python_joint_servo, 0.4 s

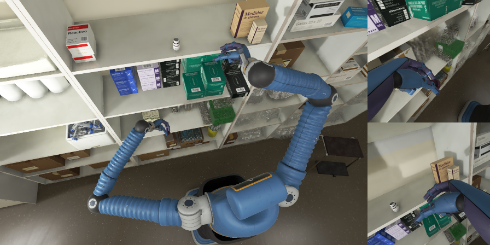R joints 132 28 -66 100 -109 101 -45, 559 20 1796, 61 61 -50, 71 -71 0, 52, tips 15 8 144, 24 75 143, 7 75 142, -9 32 70. L joints 50 71 -40 124 97 -68 36, 543 287 1159, -31 -44 -84, -92 37 15, 24, tips 14 -23 144, 24 -63 142, 6 -61 142, -9 -35 58. Torso joints 474. Camera -21 311 2400, 44 -11 -89, -21 -98 2
right.servo_j([2.296, 0.482, -1.154, 1.748, -1.901, 1.766, -0.789])
right.gripper.move(0.052)
right.move_thumb(0.015, 0.008, 0.144)
right.move_index(0.024, 0.075, 0.143)
right.move_middle(0.007, 0.075, 0.142)
right.move_ring(-0.009, 0.032, 0.070)
left.servo_j([0.876, 1.244, -0.690, 2.156, 1.700, -1.180, 0.635])
left.gripper.move(0.024)
left.move_thumb(0.014, -0.023, 0.144)
left.move_index(0.024, -0.063, 0.142)
left.move_middle(0.006, -0.061, 0.142)
left.move_ring(-0.009, -0.035, 0.058)
torso.move(0.474)

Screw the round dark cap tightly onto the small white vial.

right.move_index(0.024, 0.075, 0.142)
right.move_ring(-0.009, 0.031, 0.070)
left.servo_j([1.020, 1.202, -0.640, 2.069, 1.873, -1.374, 0.848])
left.gripper.move(0.009)
left.move_thumb(0.016, -0.041, 0.144)
left.move_index(0.022, -0.053, 0.139)
left.move_middle(0.006, -0.052, 0.138)
